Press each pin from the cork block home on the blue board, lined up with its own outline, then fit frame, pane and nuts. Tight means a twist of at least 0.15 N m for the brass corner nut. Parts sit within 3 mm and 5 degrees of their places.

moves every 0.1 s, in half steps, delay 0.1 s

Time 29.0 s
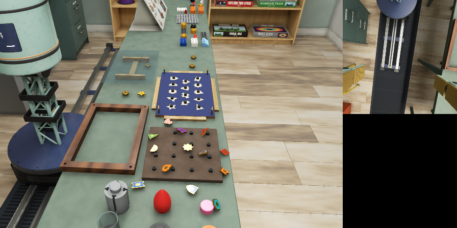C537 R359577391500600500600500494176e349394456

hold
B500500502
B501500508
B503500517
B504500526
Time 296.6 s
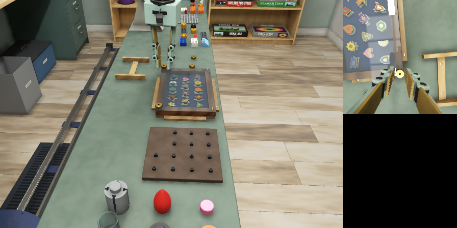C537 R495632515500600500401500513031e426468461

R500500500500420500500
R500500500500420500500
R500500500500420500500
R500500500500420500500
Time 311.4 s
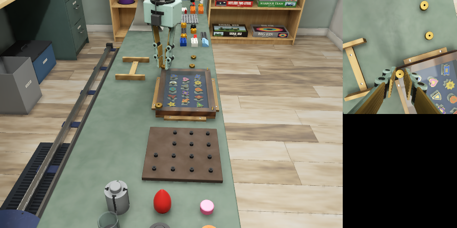C537 R495633515500600500581500442024e426468461

hold
hold
R500502500500494500500
R500502500500466500500
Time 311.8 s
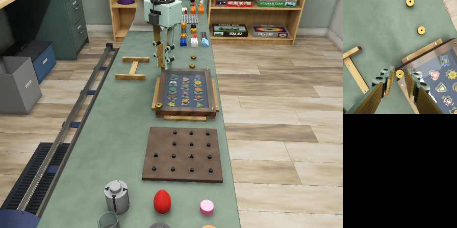C537 R495632515500600500578500437031e426468461

R500500500500436500500
R500500500500424500500
R500500500500422500500
R500500500500422500500
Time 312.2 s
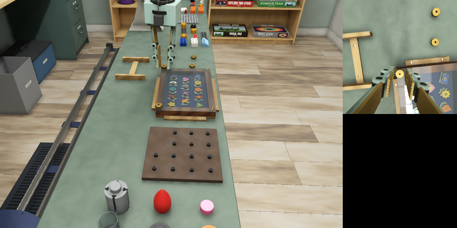C537 R495633515500600500599500486031e426468461

R500500500500420500500
R500500500500420500500
R500500500500422500500
R500500500500422500500
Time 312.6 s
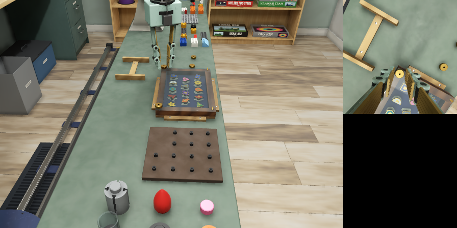C537 R495632515500600500589500545031e426468461

R501500498500422500500
R501500498500422500500
R500500500500422500500
R499500502500422500500
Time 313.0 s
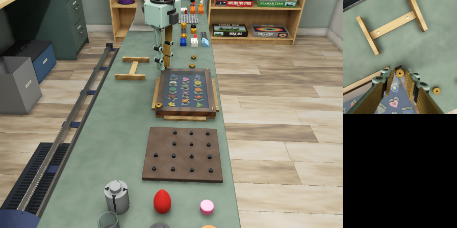C537 R495632515500600500548500588031e426468461

R500500500500422500500
R500500500500422500500
R500500500500422500500
R500500500500422500500
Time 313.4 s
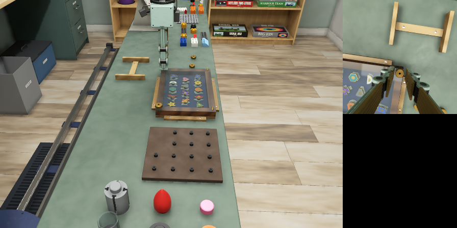C537 R495633515500600500489500599031e426468461

R500500500500440500500
R500500500500472500500
hold
hold
